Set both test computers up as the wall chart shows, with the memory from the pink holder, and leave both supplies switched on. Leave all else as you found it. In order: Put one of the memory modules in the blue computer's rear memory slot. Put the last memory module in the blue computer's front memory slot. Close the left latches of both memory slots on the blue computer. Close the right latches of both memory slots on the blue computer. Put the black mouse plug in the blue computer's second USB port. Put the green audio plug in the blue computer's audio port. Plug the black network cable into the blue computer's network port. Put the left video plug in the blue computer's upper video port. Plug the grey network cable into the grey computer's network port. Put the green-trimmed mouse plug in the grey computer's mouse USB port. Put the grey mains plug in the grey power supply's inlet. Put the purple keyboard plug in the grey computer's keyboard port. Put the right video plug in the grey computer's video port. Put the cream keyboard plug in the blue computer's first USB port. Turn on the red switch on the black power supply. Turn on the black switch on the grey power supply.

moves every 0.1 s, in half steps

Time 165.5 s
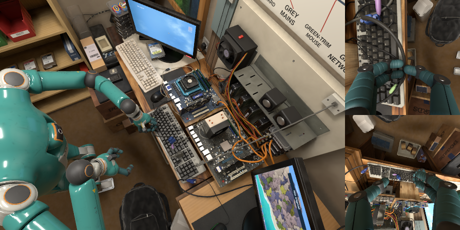C566 R462691284531590531428501569058t500462646i512537647m488537647e452671199 L483742337542590485414533462000t500511631i512494632m488495632e402705393

Li500508495m500508495
hold
hold
L500498500m500508495
hold
hold
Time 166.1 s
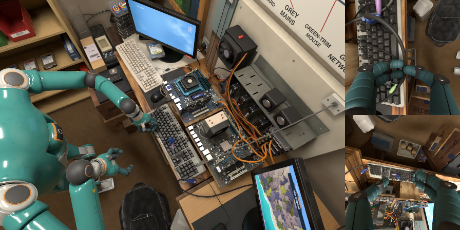C566 R462691284531590531428501569058t500462646i512537647m488537647e452671199 L483742337542590485414533462000t500510631i512494632m488494632e402705393

hold
L494500502
L488500505500504500500
L480496507500508500500
L474494510500510500500
L470498511500512500500
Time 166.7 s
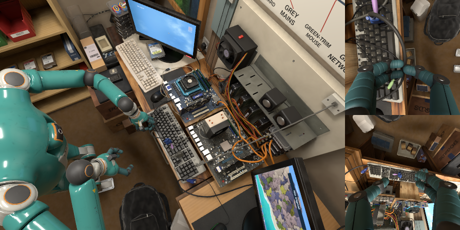C566 R462691284531590531428501569058t500462646i512537647m488537647e452671199 L479741338541590483412534466000t500510630i512494632m488494631e400705397

L467502511500512500500
L467504508500512500500
L468508507500512500500
L476508506500510500500
L483508505499506501500
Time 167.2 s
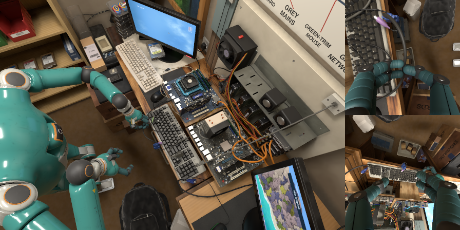C566 R462691284531590531428501569058t500462646i512537647m488537647e452671199 L471742341539590479409534476000t500510631i512494632m488495631e393707402

L491504502
L496500501500502500500
L500500500
hold
hold
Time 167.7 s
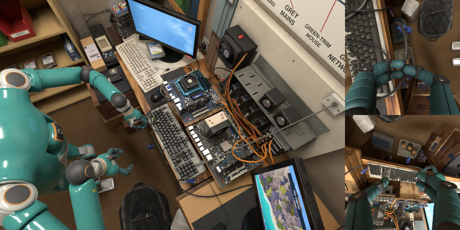C566 R462691284531590531428501569058t500462646i512537647m488537647e452671199 L469743341539590478409534477000t500510631i512495632m488495631e392707403

hold
hold
hold
hold
hold
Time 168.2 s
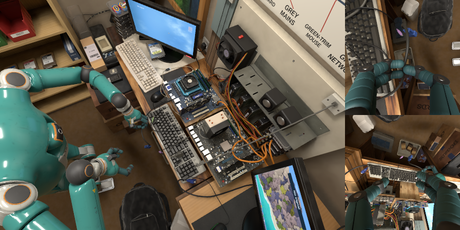C566 R462691284531590531428501569058t500462646i512537647m488537647e452671199 L469743341539590478409534477000t500510631i512495632m488495631e392707403

hold
hold
hold
hold
hold
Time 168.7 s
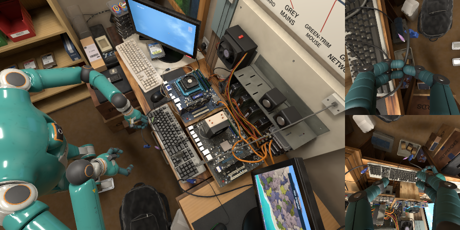C566 R462691284531590531428501569058t500462646i512537647m488537647e452671199 L469743341539590478409534477000t500510631i512495631m488495631e392707403

hold
hold
hold
hold
hold
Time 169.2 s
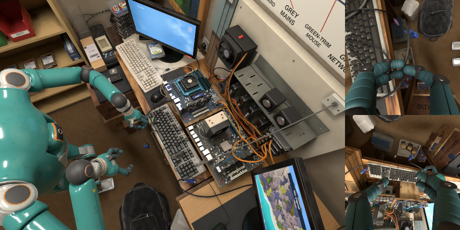C566 R462691284531590531428501569058t500462646i512537647m488537647e452671199 L469743341539590478409534477000t500510630i512495631m488495631e392707403

hold
hold
hold
hold
hold
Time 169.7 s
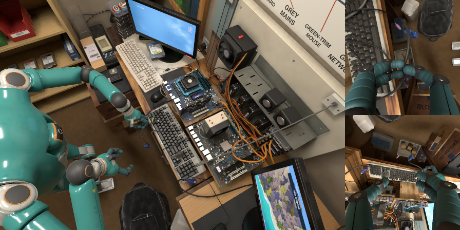C566 R462691284531590531428501569058t500462646i512537647m488537647e452671199 L469743341539590478409534477000t500510630i512495631m488495631e392707403

hold
hold
hold
hold
hold
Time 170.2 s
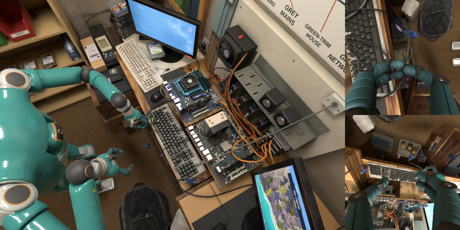C566 R462691284531590531428501569058t500462646i512537647m488537647e452671199 L469743341539590478409534477000t500510630i512495631m488495631e392707403

hold
hold
hold
hold
hold
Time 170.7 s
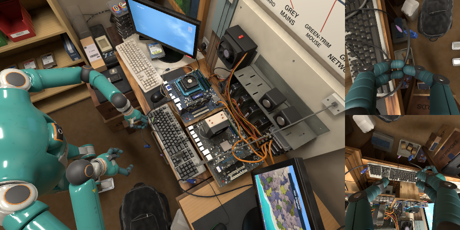C566 R462691284531590531428501569058t500462646i512537647m488537647e452671199 L469743341539590478409534477000t500510630i512495631m488495631e392707403

hold
hold
R504508507501494504500t500502500i500498500m500498500
R507518517502488509500t500505500i500495500m500495500
R514532528505478514500m500495500
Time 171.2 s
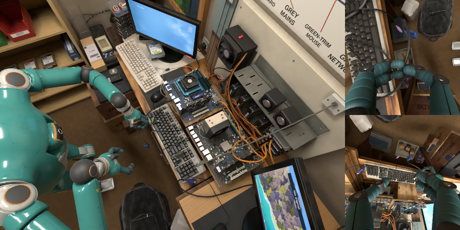C566 R462693285528590533426499567056t500463646i512537647m488536647e452673200 L469743341539590478409534477000t500510630i512495631m488495631e392707403

R522548540510468520500t500505500i500495500m500495500
R528566547516462524500t500504500i500495500m500495500
R531580550518460524500t500510498i500493499m500492498
R530590549520462520500t500502500i500498500m500498500
R528596544523464517500
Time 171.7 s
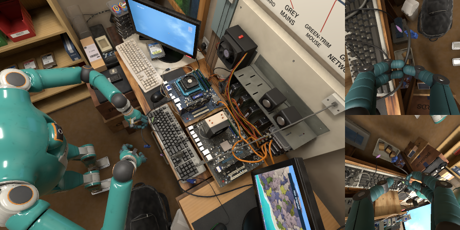C566 R469710297496588548411475539038t500472645i512528646m488527646e450691205 L469743341539590478409534477000t500510630i512495631m488495631e392707403

R525600537525470513500
R521604532526476509500m500501500
R520606528525480504500
R520606525523484501500
R519594521520488498500
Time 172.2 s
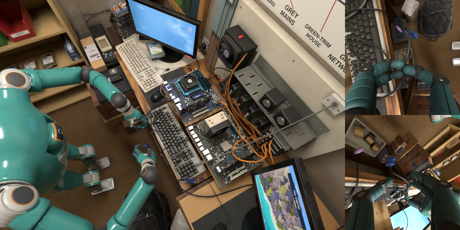C566 R475741308473572564408460506042t500470646i512529647m488529647e444710213 L469743341539590478409534477000t500510630i512495631m488495631e392707403

R516580518517492498500
R512556513511494498500
R507536507507496499500
R505516503
hold
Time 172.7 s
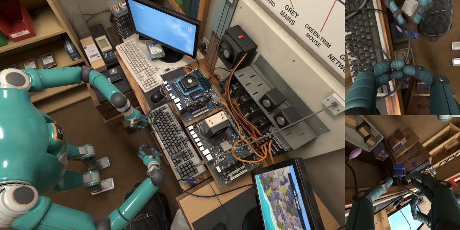C566 R477755311470565570408461497042t500470646i512529647m488529647e441716219 L469743341539590478409534477000t500510630i512495631m488495631e392707403

hold
hold
hold
R500500500504492499500t500499500
R501502501507482499500
R503504503511470498500
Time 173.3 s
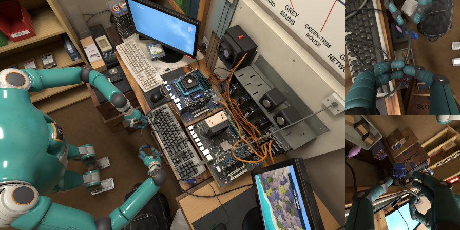C566 R477755311466564569408461490042t500470646i512529647m488529647e442716221 L469743341539590478409534477000t500510630i512495631m488495631e392707403

R503506503517458495500
R503506503520450496500
R501504504520450496500
R502502506517458495500e527480575
R503502503510474496500e506500564
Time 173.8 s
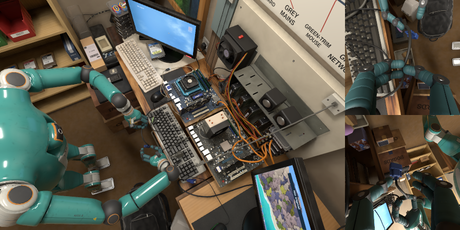C566 R477756311440553560420470447041t500471646i512529647m488529647e449713238 L469743341539590478409534477000t500510630i512495631m488495631e392707403

R504500504503488497500
Rt500497500
hold
Rt500496500
Rt500495500
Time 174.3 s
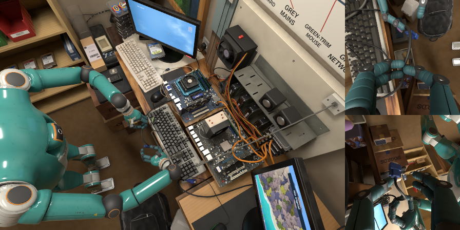C566 R477756311438553558423471443040t500472646i512529647m488529647e449713242 L469743341539590478409534477000t500510630i512495631m488495631e392707403

hold
Rt500495500 Lt500493495i500503497m500505497
Rt500495500 Lt500502497i500494498m500496498
Rt500494500 Lt500511499i500485499m500486499
Lt500514500i500483500m500484500
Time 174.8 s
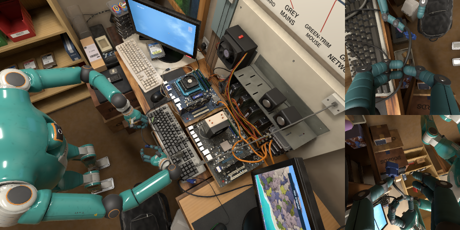C566 R476757311438553558423471443041t500471646i512529647m488529647e449714242 L469743341539590478409534477005t500512629i512491630m488491629e392707403

Lm500487501
hold
hold
Rt500494500
hold
